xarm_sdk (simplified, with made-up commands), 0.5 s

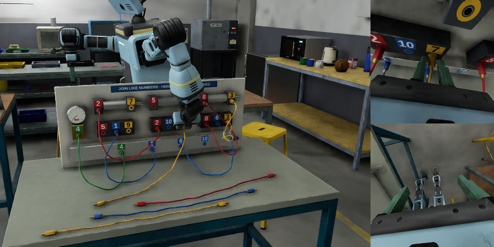R 346 -120 326, 0 0 -100, 0 -100 0, 110. L -94 372 169, -6 -78 -62, -100 7 1, 26. Base. Camera 395 1833 671, -31 -90 -30, -95 32 1
right.set_servo_cartesian([345.5, -119.5, 326.4, 180.0, 0.0, 0.1])
right.set_gripper_position(850)
left.set_servo_cartesian([-94.0, 372.4, 169.3, 179.0, -51.4, -93.0])
left.set_gripper_position(199)
base.move(0.0, 0.0, 0.0)

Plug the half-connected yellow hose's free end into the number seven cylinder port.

right.set_servo_cartesian([345.6, -119.9, 326.3, 180.0, 0.0, 0.1])
left.set_servo_cartesian([-79.9, 431.3, 195.1, 179.0, -51.2, -86.6])
base.move(0.0, -0.3, 0.0)
